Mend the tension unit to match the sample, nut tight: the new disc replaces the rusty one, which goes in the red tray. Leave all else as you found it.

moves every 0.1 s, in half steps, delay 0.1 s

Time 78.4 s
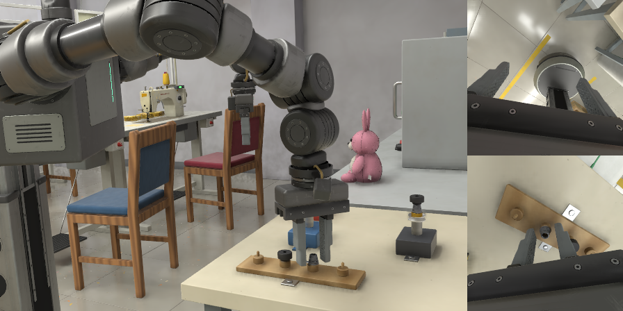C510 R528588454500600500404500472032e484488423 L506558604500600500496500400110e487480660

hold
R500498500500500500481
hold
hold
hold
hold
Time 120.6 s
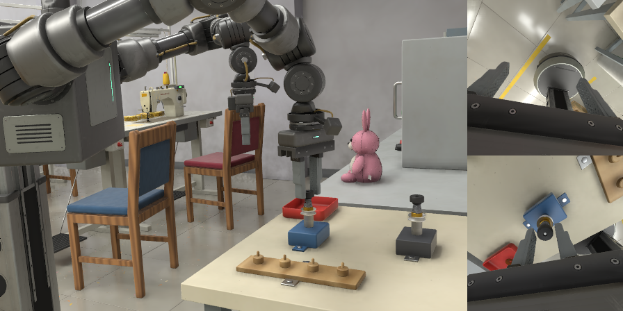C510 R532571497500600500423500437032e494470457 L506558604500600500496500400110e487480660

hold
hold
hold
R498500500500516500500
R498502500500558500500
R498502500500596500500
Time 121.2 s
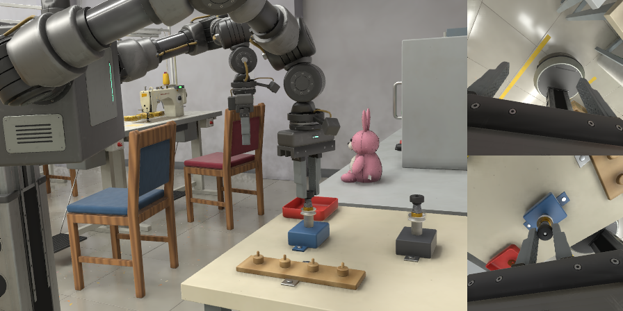C510 R532571497500600500417500444024e494470457 L506558604500600500496500400110e487480660

R500502500500612500500
R500502500500614500500
R500502500500614500500
R500502500500614500500
R500502500500614500500
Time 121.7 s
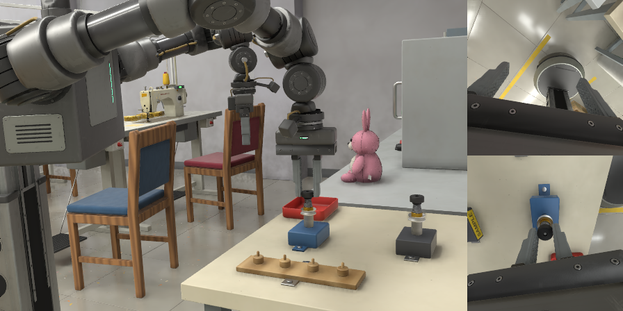C510 R532571497500600500407500538024e495476454 L506558604500600500496500400110e487480660

R500502500500616500500
R500502500500614500500e501514494
R500502500500614500500e500500500
R500502500500614500500
R500502500500614500500e500498502
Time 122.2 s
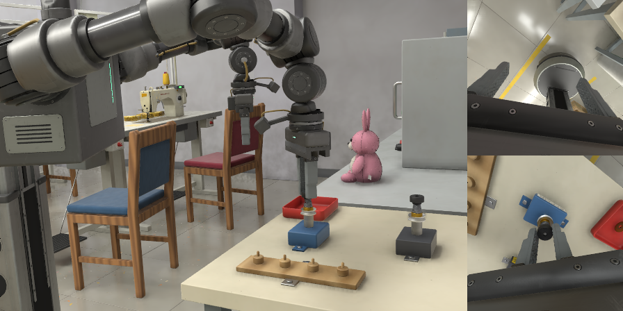C510 R532571497500600500485500599024e496480452 L506558604500600500496500400110e487480660

R500502500500614500500
R500502500500612500500e501496506
R500502500500612500500
R500502500500614500500e500498502
R500502500500616500500e500498502
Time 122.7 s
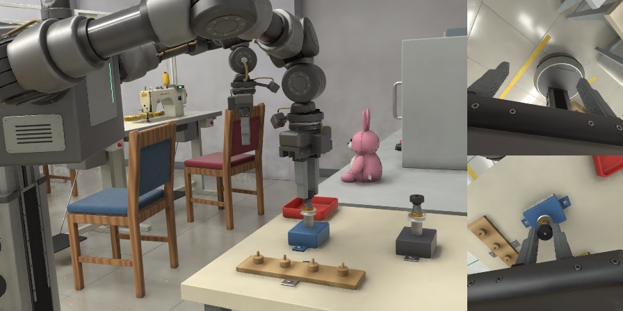C510 R532571497500600500576500565024e496481452 L506558604500600500496500400110e487480660

R500502500500612500500e500500502
R500502500500614500500e500500502
R500502500500614500500
R500502500500614500500e500500500
R500500498500602500500
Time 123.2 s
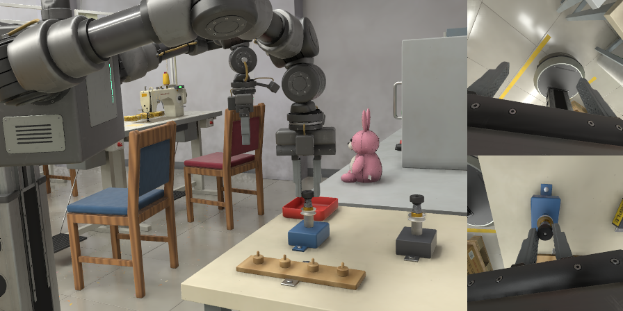C510 R532571497500600500595500470024e496481452 L506558604500600500496500400110e487480660

R500500498500576500500e500500500
R500500500500482500500
R500500500500456500504
R500500500500474500500
hold
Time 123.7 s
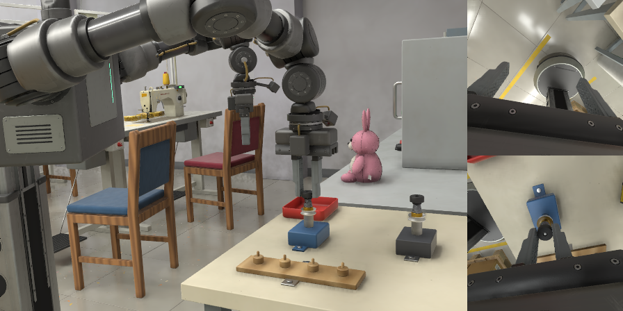C510 R532571497500600500587500451023e496480452 L506558604500600500496500400110e487480660

hold
R500500500500522500500
R500500500500546500500
R500500500500558500500e500500500
R500500500500560500500
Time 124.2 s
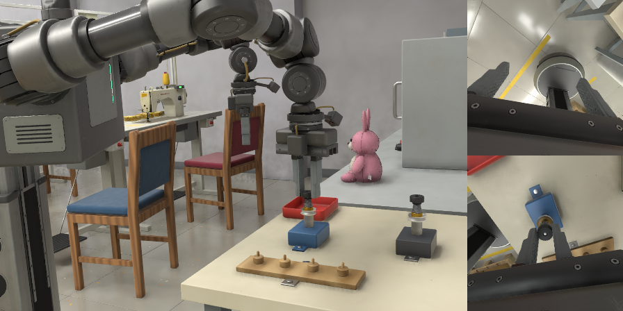C510 R532571497500600500576500436024e496481452 L506558604500600500496500400110e487480660

R500500500500560500500
R500500500500560500500e502508500
R500500500500560500500e500500500
R500500500500556500500e498490504
R500500500500536500500
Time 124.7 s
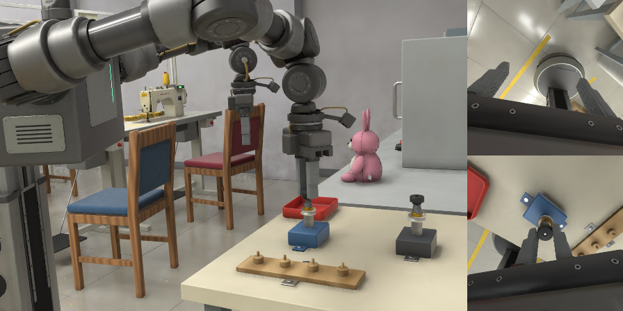C510 R533571497500600500534500406024e496481452 L506558604500600500496500400110e487480660

hold
hold
hold
R498500500500502500540
R498500500500502500540
R498500500500500500540
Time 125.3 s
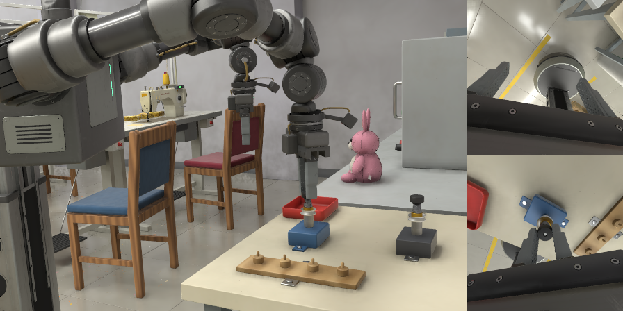C510 R533571497500600500524500403024e496480452 L506558604500600500496500400110e487480660

R500498500500500500540
R500498500500500500540
R500500500500500500540
R500500500500500500528
hold
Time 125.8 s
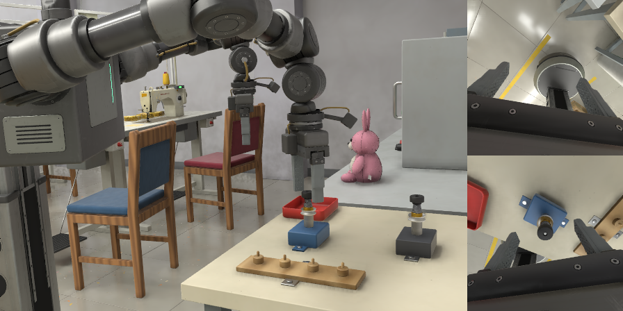C510 R532571497500600500523500403097e496480452 L506558604500600500496500400110e487480660

hold
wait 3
R500498500
R500494500
R500482500
R500466500
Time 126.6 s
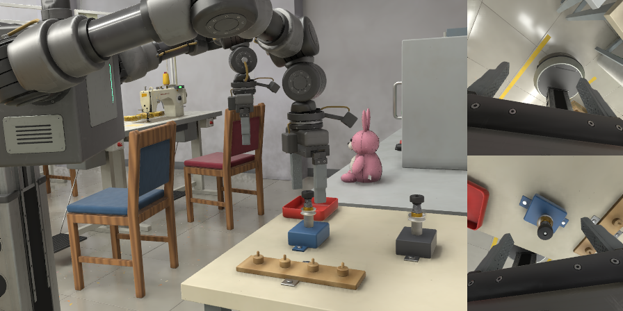C510 R532570497500600500523500403110e496480452 L506558604500600500496500400110e487480660

R498444500e488460499
R498426500e481436506
R498416500e475426511
R500414500e475434511
R500428500
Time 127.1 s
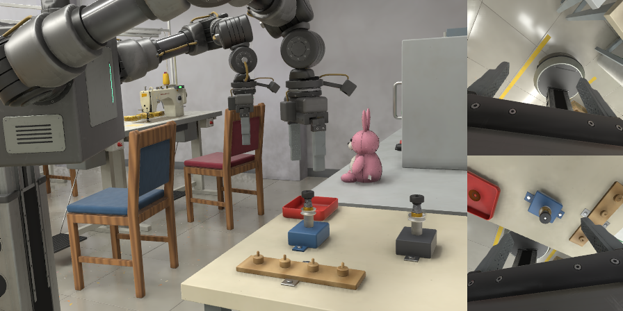C510 R532553497500600500523500403110e492468453 L506558604500600500496500400110e487480660

R500448500
R500470500e489474507
Re493484505
hold
hold
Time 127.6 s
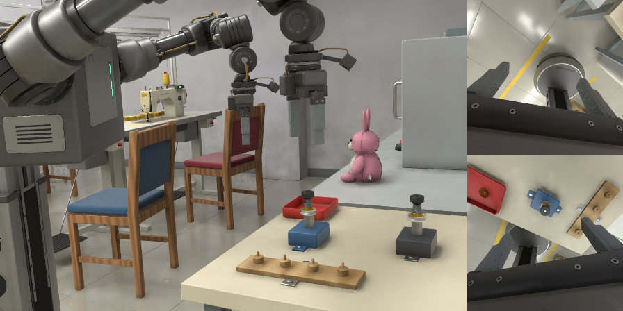C510 R532543497500600500523500403110e488459455 L506558604500600500496500400110e487480660

hold
hold
hold
hold
hold
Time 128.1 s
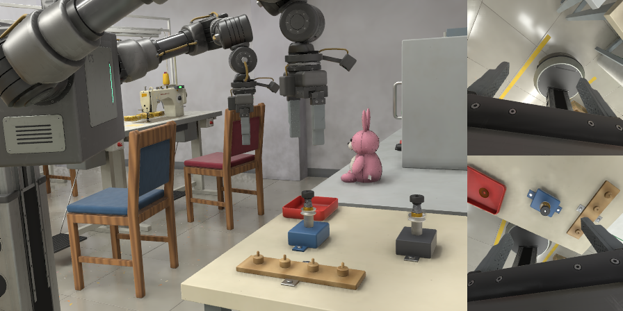C510 R532543497500600500523500403110e488459455 L506558604500600500496500400110e487480660

hold
hold
hold
hold
hold
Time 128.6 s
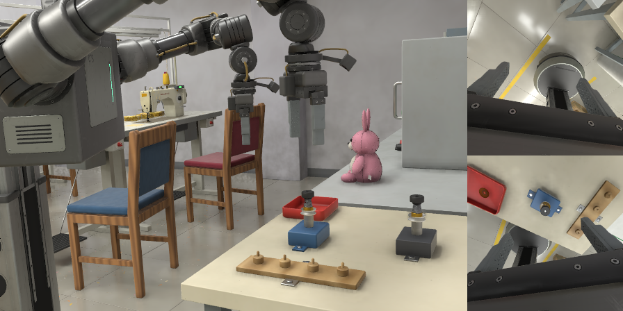C510 R532543497500600500523500403110e488459455 L506558604500600500496500400110e487480660

done
